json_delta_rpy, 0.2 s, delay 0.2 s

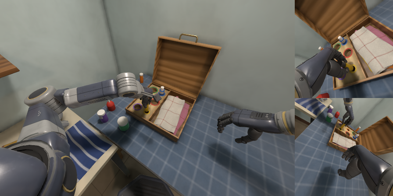R 337 -247 163, -1 0 -100, 57 82 0, 41, tips 15 19 124, 21 75 125, 4 75 125, -13 75 122, -27 78 109. L 473 91 102, 0 0 -100, -96 27 0, 14, tips 16 -32 124, 21 -62 126, 3 -61 126, -13 -55 121, -28 -58 109. Base. Head 11 46. Camera 112 15 531, 68 14 -72, 20 -98 0

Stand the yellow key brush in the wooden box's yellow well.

{"left": {"position": {"x": -0.7, "y": -0.8, "z": -1.3}, "grip": 0.00}}
